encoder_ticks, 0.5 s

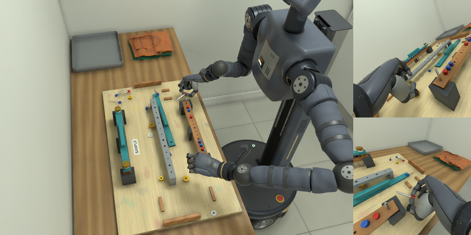R joints -4 13 -33 137 -31 -98 91, 415 -148 67, 42 27 -87, 55 -83 1, 1, tips 17 34 106, 19 56 108, 6 45 63, -10 42 56, -22 41 51. L joints 26 82 -55 115 165 -7 -87, 482 261 103, 31 -44 -84, -74 45 -51, 9, tips 17 -30 107, 18 -64 108, 6 -43 74, -10 -40 66, -21 -40 59. Torso joints 687. Base. Camera 721 911 1143, -16 -65 -75, -97 23 1
1997,2193,1672,3606,1695,935,3079,1,17,34,106,19,56,108,6,45,63,-10,42,56,-22,41,51,2345,2979,1420,3353,3924,1967,1064,9,17,-30,107,18,-64,108,6,-43,74,-10,-40,66,-21,-40,59,687,0,0,2048

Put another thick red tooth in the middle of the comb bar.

2175,2166,1517,3619,1628,815,2802,0,18,37,105,20,50,105,6,45,63,-10,43,56,-22,42,51,2343,2978,1422,3353,3925,1967,1062,9,17,-30,107,18,-64,108,6,-43,74,-10,-40,66,-21,-40,60,688,0,0,2048
